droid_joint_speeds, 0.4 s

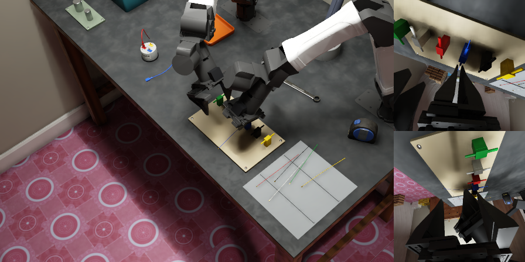R joints 31 33 70 56 60 -53, 440 -7 893, 0 59 -81, -100 0 0, 75. L joints 32 17 106 27 96 34, 420 67 845, 48 -18 -86, -1 98 -20, 7. Camera 947 675 1933, -32 -50 -81, -77 63 -9

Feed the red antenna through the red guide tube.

[0.00, 0.00, 0.00, 0.00, 0.00, 0.00, 0.00, -0.03, -0.14, 0.00, 0.13, 0.00, -0.06, 0.90]
